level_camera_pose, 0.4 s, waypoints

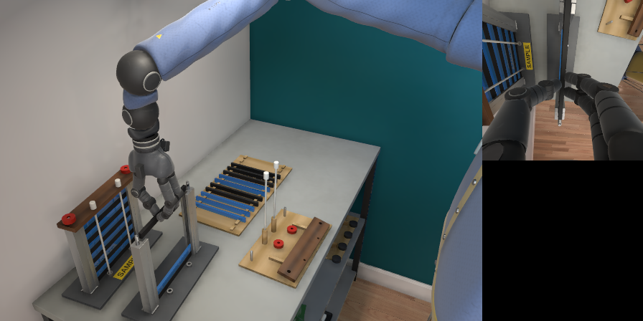R -215 640 828, 3 100 -1, 92 -3 -38, 3, tips 0 -13 175, 15 12 177, -15 12 177. Base. Camera 907, -1 52 86, 100 2 0
R446660457503600499592497462003t500500500i500500500m500500500 B500500500

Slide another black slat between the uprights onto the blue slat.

R446693457505600499592495461000t500514494i500488495m500489496
